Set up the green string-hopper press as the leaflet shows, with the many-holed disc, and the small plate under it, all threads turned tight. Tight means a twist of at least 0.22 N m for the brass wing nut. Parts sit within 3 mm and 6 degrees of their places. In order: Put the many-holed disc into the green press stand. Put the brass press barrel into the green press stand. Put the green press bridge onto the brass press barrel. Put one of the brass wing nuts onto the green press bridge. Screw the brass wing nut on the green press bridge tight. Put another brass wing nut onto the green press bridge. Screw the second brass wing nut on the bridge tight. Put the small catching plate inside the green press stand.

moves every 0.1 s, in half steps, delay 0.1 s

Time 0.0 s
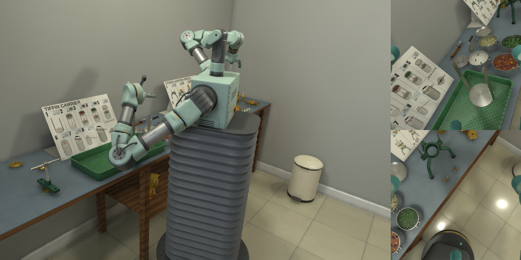C522 R558588720499584554586528458142t500418647i571541647m429541647e494547708 L435610608492535594599491512142t500582647i571459647m429459647e439641505

R502498498 L502498498
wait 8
Rt500501500i499500500m501500500 L501496496
Rt500509500i492496500m508496500 L497492479496494499500
Rt500512500i490494500m510494500 L490484458492488497500
Rt500511500i491494500m509494500 L479476428487478494500
Rt500507499i491495499m509495499 L470468402481470491500
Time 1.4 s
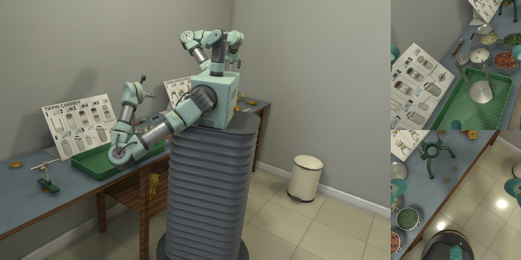C522 R558588720499584554586528458127t500429647i562536647m438536647e494547708 L434609605489537592598490515142t500582647i571459647m429459647e439639503

Rt500506500i491495500m509495500 L463462383477464490500
Rt500505500i491495500m509495500 L463458373475462490500e517408403
Rt500506500i490494500m510494500 L461456371475462490500e524406409
Rt500507500i490494500m510494500 L461456371476460488500e532408412
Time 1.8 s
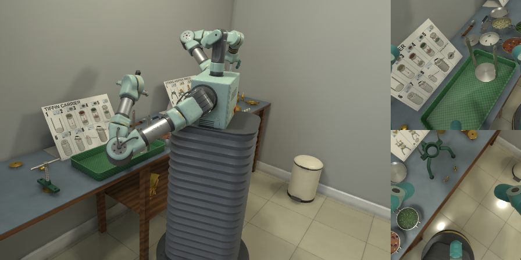C522 R558588720499584554586528458105t500437647i551530647m449530647e494547708 L427604588475548584593488534142t500582647i571459647m429459647e440627490

Rt500508500i490494500m510494500 L461458373476460488500e537408419
Rt500508500i490494497m510494497 L461458373476460488500e542408423
Rt500508500i491495494m509495494 L461458373473460490500e543412430
Rt500508500i496498497m504498497 L459458370473460490500
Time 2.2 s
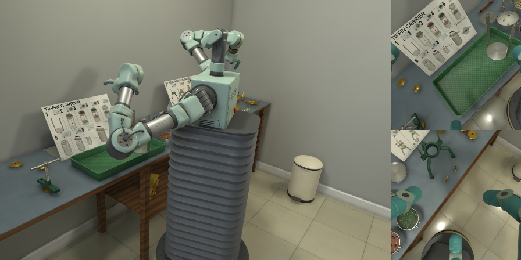C522 R558588720499584554586528458078t500446647i538522645m462522645e494547708 L420599567462560570583488554142t500582647i571459647m429459647e445613477

Rt500509499i497498497m503499497 L459458372473460490500
Rt500507497i499499500m501499500 L459458372474460488500
Rt500508499i489493495m511493495 L459458372476460488500
Rt500503497i500500499m500500499 L459458372476460488500
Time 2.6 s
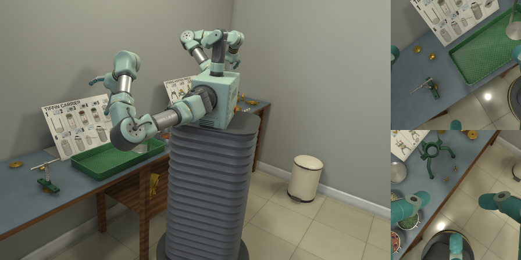C522 R558588720499584554586528458065t500457645i534519642m466520642e494547708 L413593547453571552569493572142t500582647i571459647m429459647e453600467

Rt500506499i495497499m505497499 L459458372475460490500
Rt500515495i488493495m512493495 L459458372473460490500
Rt500501500i501501500m499500500 L461458375473460490500
Rt500504497i497498498m503498498 L461458375473460490500
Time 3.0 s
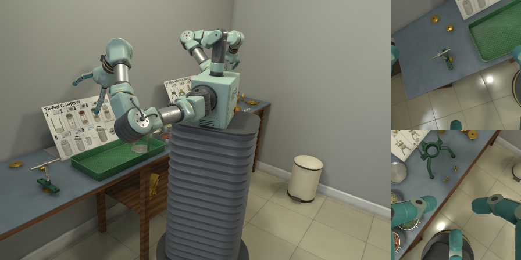C522 R558588720499584554586528458041t500469642i523513638m477513638e493547708 L405586524449581529550501587142t500582647i571459647m429459647e458588463

Rt500492499i510506503m490506503 L460458377475460490500e510444500
Rm492505502 L459460382475462490500e512440500
L467466398479466491500e512446500
L476472421483474493500e510456502
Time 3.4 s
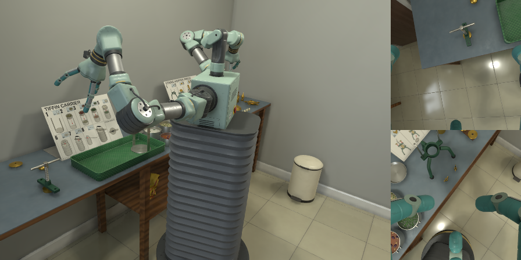C522 R558588720499584554586528458058t500462641i532518640m468518640e493547708 L400581507450586510534509594142t500582647i571459647m429459647e460582463

Rt500501500 L485482451488484496500
hold
Rt500499500 L499494492
Rt500499500
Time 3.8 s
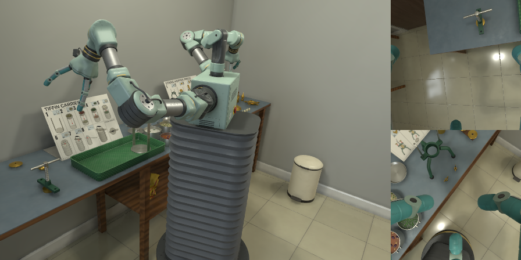C522 R558588720499584554586528458061t500462641i533519641m466519641e493547708 L397579499451587501526513596142t500582647i571459647m429459647e461576463

hold
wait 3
R506498501 L504494501
hold
hold
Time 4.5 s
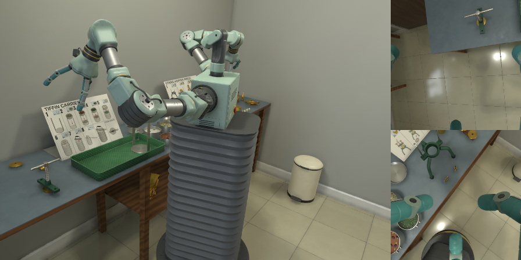C522 R559588720499584554586528458061t500461641i533519641m466519641e494547708 L397579499451587500526514596142t500582647i571459647m429459647e461576463

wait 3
R502500500
R502502498498498500500
R503504496494496497500
R501508494491492495500e493514505
R501510494489490492500e491520509
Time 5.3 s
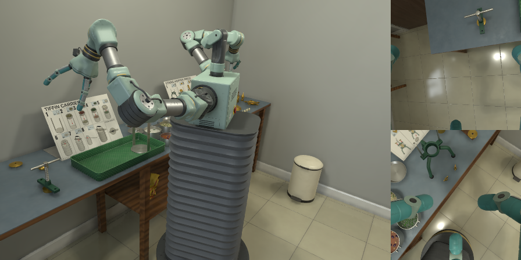C522 R559588719499585553587527458061t500461641i533519641m466519641e494547708 L397578499451587500526514596142t500582647i571459647m429459647e461576463

R499512492487488492500e492524511
R500514490483486491500e490524511
R500518486481484489500e490528511
R500520484477482488500e490532513
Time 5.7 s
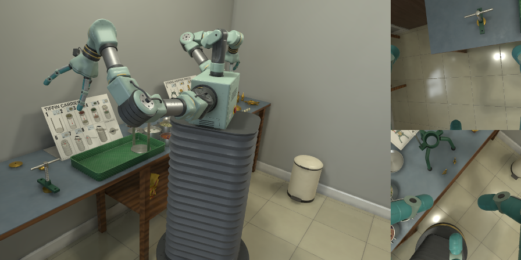C522 R558590718500588547590521462061t500461641i533519641m466519641e493550709 L397578499451587500526514596142t500582647i571459647m429459647e461576463

R501522480476480488500e489538517
R499522478472478488500e491542517
R500522476470476487500e491544517
R500522472466472487500e491546517
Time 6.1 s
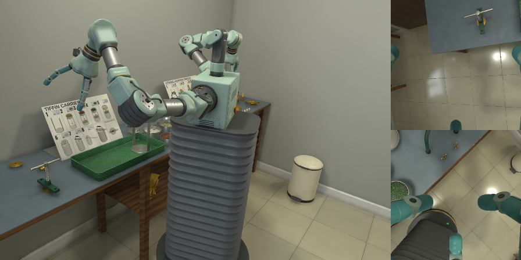C522 R558594715501593536595510469061t500461641i533519641m466519641e492555712 L397578499451587500526514596142t500582647i571459647m429459647e461576463

R503522468464470486500e493552519
R503522464462470486500e495556519
R504520462457468487500e497560520
R504518460455468489500e497562520
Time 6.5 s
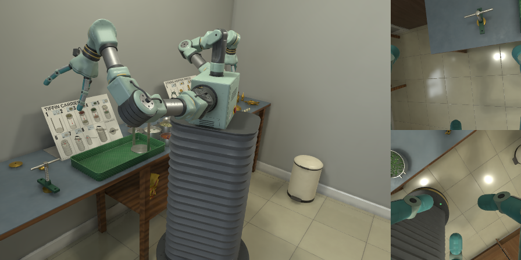C522 R558597709505598519599498483061t500461641i533519641m466519641e492562715 L397578499451587500526514596142t500582647i571459647m429459647e461576463

R505514456453468493500e503564523
R505510454450468494500e505568523
R505506452448468498500e507572523
R504500450445468500500e511574522
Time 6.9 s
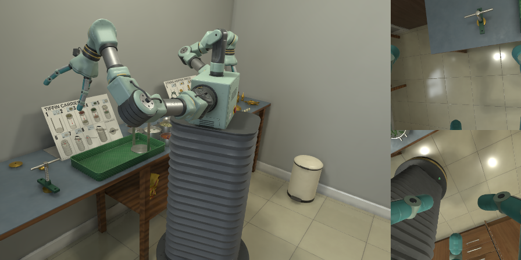C522 R558600702509600495600491502061t500461641i533519641m466519641e492572719 L397578499451587500526514596142t500582647i571459647m429459647e461576463

R504496450443468503500e513574520
R502488450443470505500e517574519
R500482449440472509500e523578520
R497476451439474513500e528578518
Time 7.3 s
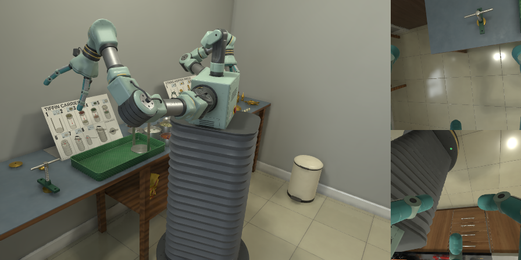C522 R558600694512594468598495521061t500461641i533519641m466519641e495583722 L397578499451587500526514596142t500582647i571459647m429459647e461576463

R495470455438478519500e533580519
R492464458438482523500e538578518 L504498501
R488458462439488527500e542576517
R483452467441492529500e545570513
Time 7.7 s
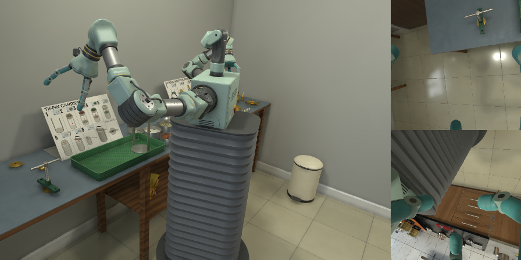C522 R557596685511580441594512533061t500461641i533519641m466519641e500595725 L397578499451587500526514596142t500582647i571459647m429459647e461576463

R476448474443498532500e551570512
R470444481446502536500e555568510
R465442491448508538500e561566509
R462440500453514541500e567558510
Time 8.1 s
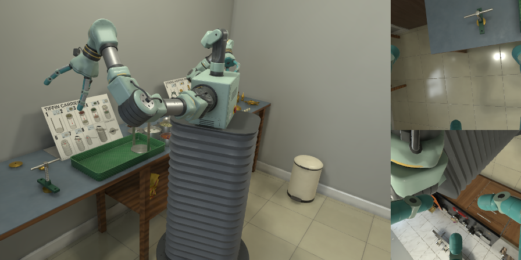C522 R553588680502559419589536528061t500461641i533519641m466519641e508606728 L397578499451587500526514596142t500582647i571459647m429459647e461576463

R456440509457520544500e570558507
R452442521463528545500e576548508
R447444530469534546500e578546504
R445446542477538545500e582538505
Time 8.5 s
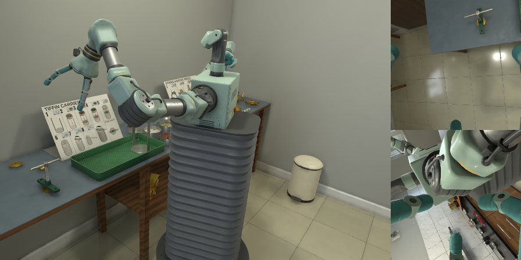C522 R546578681484536408579560510062t500461641i533519641m466519641e519615729 L397578499451587500526514596142t500582647i571459647m429459647e461576463

R441450552485542544500e585532503
R440456564494546542500e589526501
R440462574500550538500e585516501
R441468582509552536500e587510499
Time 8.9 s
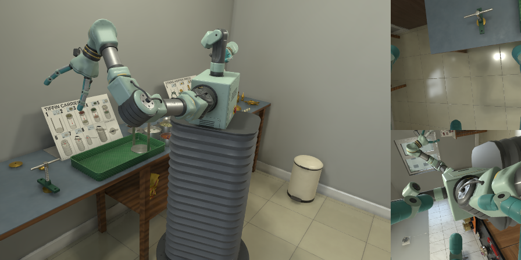C522 R536570688458519411563577487062t500461641i533519641m466519641e532621730 L397578499451587500526514596142t500582647i571459647m429459647e461576463

R444474590518554531500e585502499
R447482597526556526500e585494499
R451488606533556521500e583486499
R456494613540554516500e579480498
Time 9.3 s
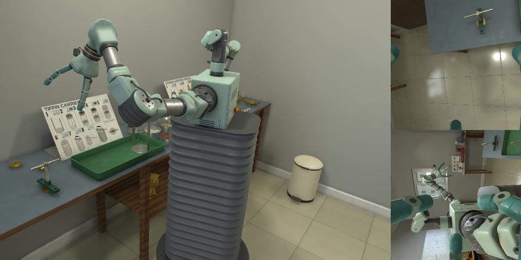C522 R526565702433514427543588478062t500461641i533519641m466519641e545621730 L397578499451587500526514596142t500582647i571459647m429459647e461576463

R457500621544552505500e577468498
R442510631526550476500e571450501
R423526620487546439500
R413538594446540417500
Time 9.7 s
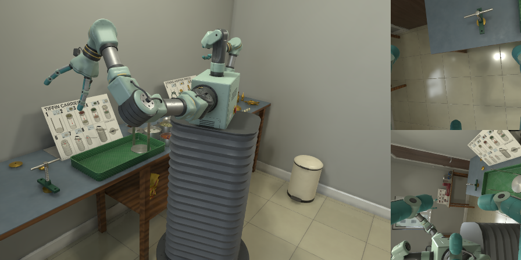C522 R517566724415526455536592484062t500461641i533519641m466519641e560615730 L397578499451587500526514596142t500582647i571459647m429459647e461576463

R416544562421540409500
R426542537412542412500
R438536525414548414500
R449526518420554417500
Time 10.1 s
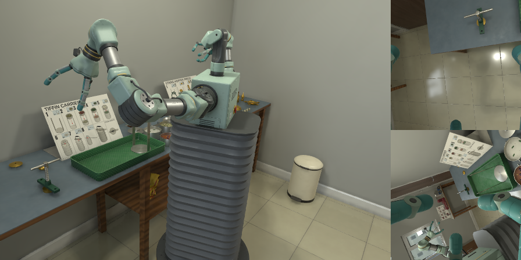C522 R505572734422546458563560450062t500461641i533519641m466519641e561608731 L397578499451587500526514596142t500582647i571459647m429459647e461576463

R459518516426560418500
R468514513432566419500
R478512515437572420500
R485512518441578422500
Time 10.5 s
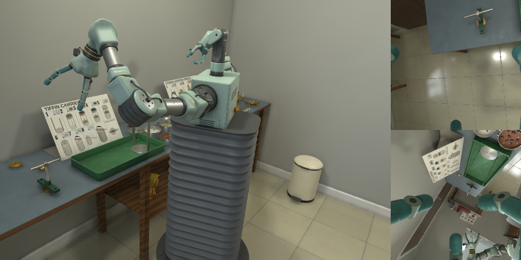C522 R497576737434561457556503418062t500461641i533519641m466519641e561599732 L397578499451587500526514596142t500582647i571459647m429459647e461576463

R494512523443582424500
R502514527446588427500
R510514530448592427500
R519516531452596430500e515442492
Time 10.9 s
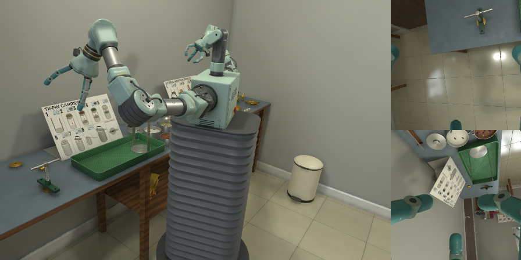C522 R496579741445574461510460409062t500461641i533519641m466519641e561589732 L397578499451587500526514596142t500582647i571459647m429459647e461576463

R527516535454600430500
R539516536456606433500
R552516540458616433500e529444484
R559516539461614437500e529450482
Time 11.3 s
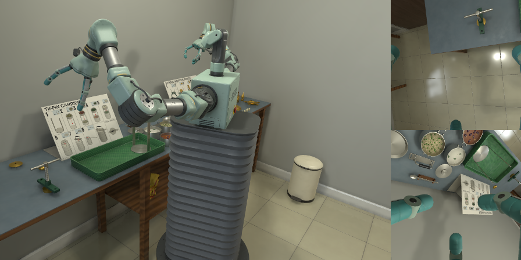C522 R498582746456583467450446432062t500461641i533519641m466519641e563580731 L397578499451587500526514596142t500582647i571459647m429459647e461576463

R565516540466614442500e531450482
R571514541468614445500e532452479
R577514540470616447500e532456479
R583512537471616449500e532460477
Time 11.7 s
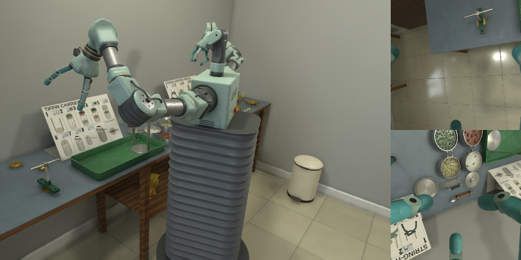C522 R508585753466590473409461487062t500461641i533519641m466519641e568573728 L397578499451587500526514596142t500582647i571459647m429459647e461576463

R592512534473618451500e534464477
R598510531477618454500e536466475
R603510530478618456500e536468475
R607510527480616458500e536470473
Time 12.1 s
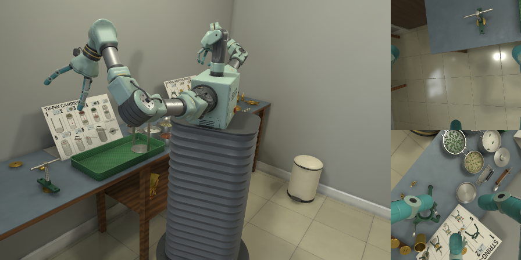C522 R521587759475594478414489549062t500461641i533519641m466519641e574567724 L397578499451587500526514596142t500582647i571459647m429459647e461576463

R610510521480616460500e536472473
R615510518482616461500e539476470
R616510512483614463500e539480472
R618512508485612463500e541482470
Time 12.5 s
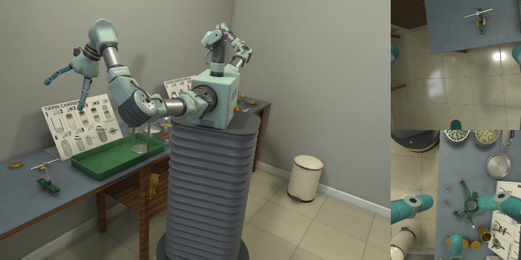C522 R538589763483596480459511591062t500461641i533519641m466519641e580562720 L397578499451587500526514596142t500582647i571459647m429459647e461576463

R621514502487608466500e541486470
R623522501491600464500e543492468
R621538500497576465500e545502470
R598558505507532467500e544518476
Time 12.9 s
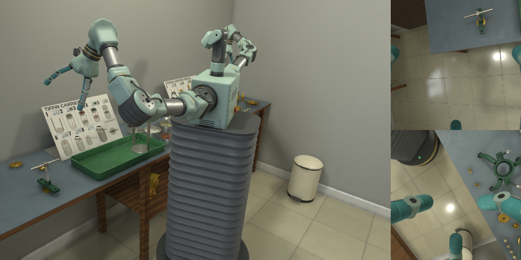C522 R556592764490598481519521596062t500461641i533519641m466519641e586560715 L397578499451587500526514596142t500582647i571459647m429459647e461576463

R561570511516484472500e538530488
R519572519521446479500e527538498
R488566526524424486500e520540501
R465560527524416491500e514540504
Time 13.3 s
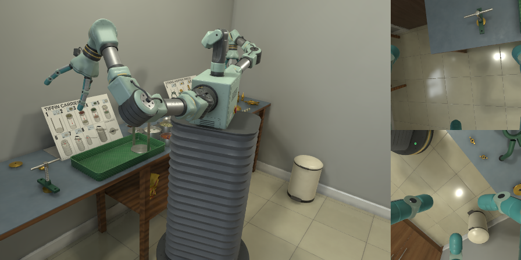C522 R569603767506599489523510597062t500461641i533519641m466519641e593565712 L397578499451587500526514596142t500582647i571459647m429459647e461576463

R453552527525414494500
R444546524525418496500
R436538521525422498500
R431534516524424500500
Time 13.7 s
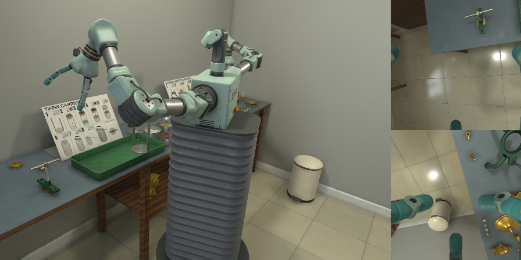C522 R562612772511599506479497598062t500461641i533519641m466519641e595572713 L397578499451587500526514596142t500582647i571459647m429459647e461576463

R425528513524428502500
R424524509524432504500e503528505
R422518504524436504500
R423514498522440503500
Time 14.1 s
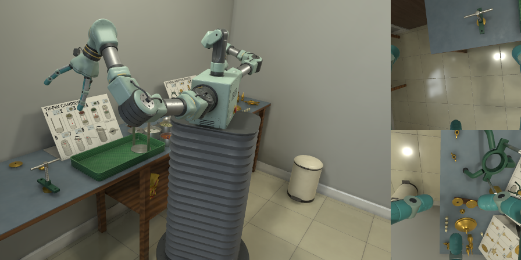C522 R550617775506597522444485581062t500461641i533519641m466519641e596576714 L397578499451587500526514596142t500582647i571459647m429459647e461576463

R424510494521444505500
R427508491519448505500
R429504489519452507500
R433502486517456505500
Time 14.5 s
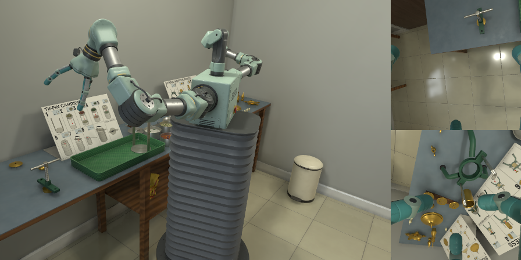C522 R539619775497595532425477561062t500461641i533519641m466519641e596579715 L397578499451587500526514596142t500582647i571459647m429459647e461576463

R440500485515460506500
R446498484515464506500
R452498485513468506500
R456496485512472504500
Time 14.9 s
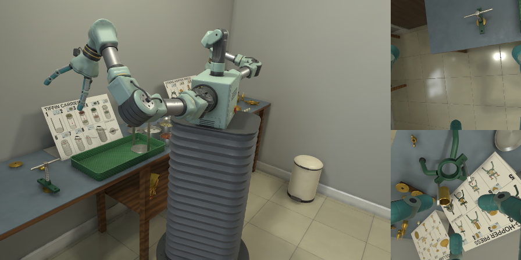C522 R529619773486591538414470541062t500461641i533519641m466519641e595582715 L397578499451587500526514596142t500582647i571459647m429459647e461576463

R464496484510476503500
R470496487508480503500
R476496488508484503500
R483496491506488503500
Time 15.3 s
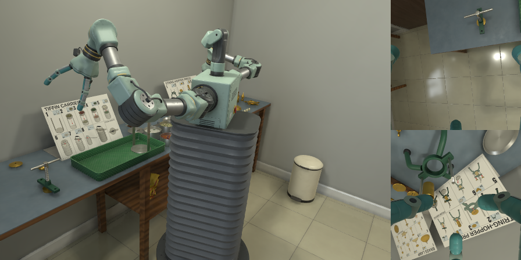C522 R522619771479589541410466526062t500461641i533519641m466519641e595584716 L397578499451587500526514596142t500582647i571459647m429459647e461576463

hold
hold
R500498498
hold
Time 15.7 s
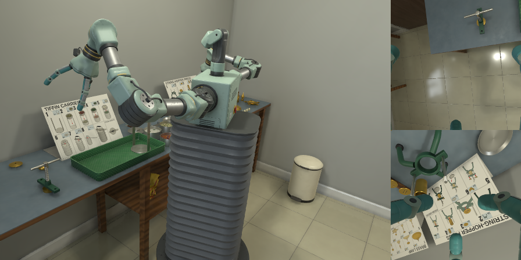C522 R520619770476587542409465521062t500461641i533519641m466519641e595584716 L397578499451587500526514596142t500582647i571459647m429459647e461576463

hold
hold
hold
R500496498
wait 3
B500499500
B498494500
R502498498 B494485500
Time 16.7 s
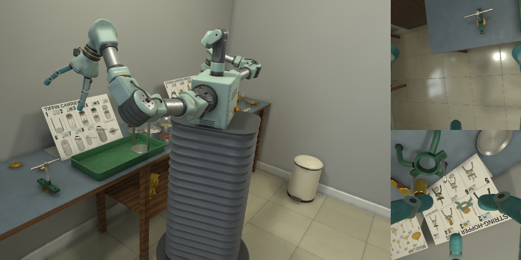C522 R519619770476587542409465521062t500461641i533519641m466519641e595584716 L397578499451587500526514596142t500582647i571459647m429459647e461576463

B490474500
B487463500
B484454501
B480446501
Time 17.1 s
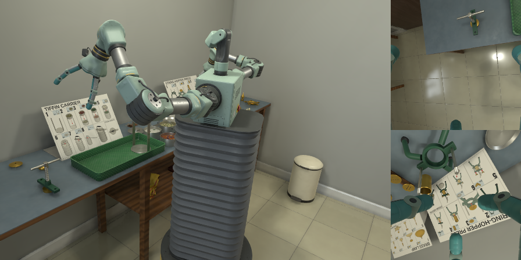C522 R526618779476587542409465521062t500461641i533519641m466519641e601584723 L404579508451587501526514596142t500582647i571459647m429459647e467576471

B478440501
B477436500
B476433501
B475432501
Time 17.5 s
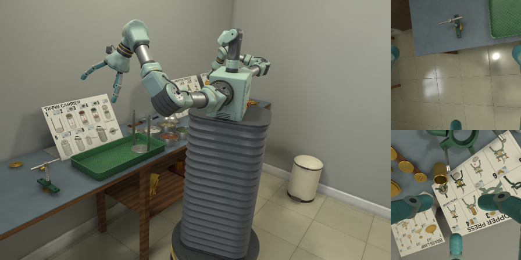C522 R542619800476587542409465521062t500461641i533519641m466519641e615584744 L420578529451587500525514596142t500582647i571459647m429459647e482576491

B476433501
B477436500
B478441500
B480447500
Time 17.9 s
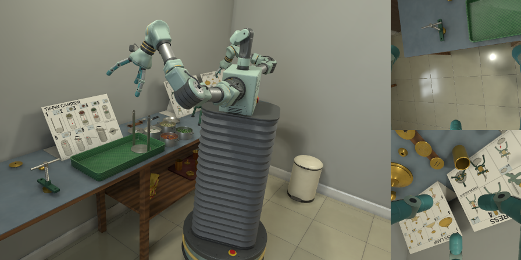C522 R558619824476587542409465520062t500461641i533519641m466519641e632584767 L437578552451587500525514596142t500582647i571459647m429459647e499576513

B484455501
B487464501
B491475500
B495485500
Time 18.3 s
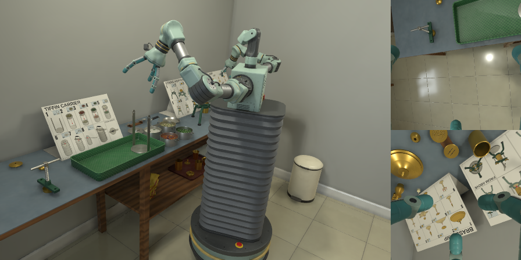C522 R569619838475588542409465520062t500461641i533519641m466519641e643584783 L448578567451587500525514596142t500582647i571459647m429459647e511576529

hold
hold
hold
hold
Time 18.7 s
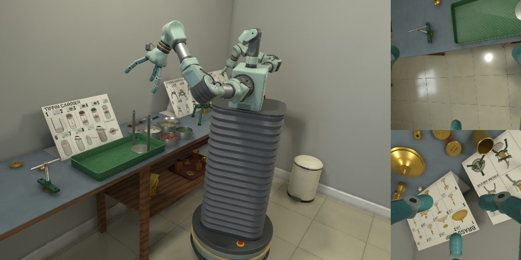C522 R569619840476587542409465520062t500461641i533519641m466519641e646584787 L449579568451587500525514596142t500582647i571459647m429459647e514576533

hold
hold
hold
hold
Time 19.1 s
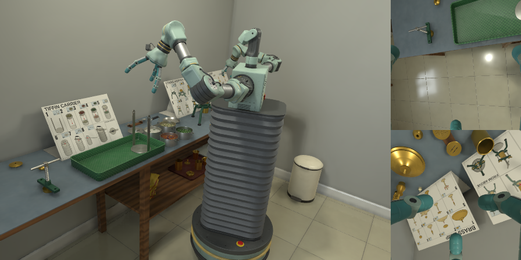C522 R570619840475587542409465520062t500461641i533519641m466519641e646584786 L450578568451587500525514596142t500582647i571459647m429459647e513576533

hold
R503502496503486494500
R504508499508472487500
R506516499514450476500
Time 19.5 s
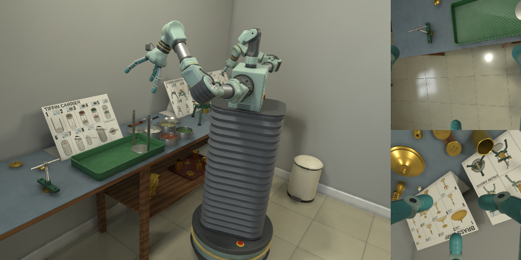C522 R570619840475587542408466517062t500461641i533519641m466519641e646584786 L449578568451587500525514596142t500582647i571459647m429459647e513576533

R504524501519432467500
R504528499524420461500
R502530498524414459500
R504530499524412459500
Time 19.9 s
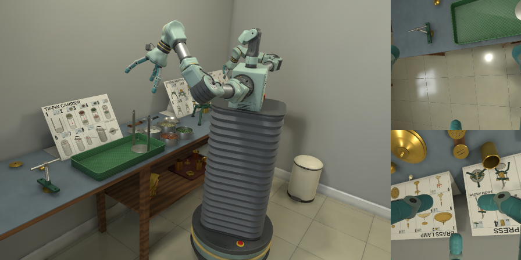C522 R570623840476587542403482481062t500461641i533519641m466519641e647582785 L449578568451587500525514596142t500582647i571459647m429459647e513576533

R504530499525410457500e503490496
R504530499525410457500e503488496
R504530499527410458500
R504530499525410457500
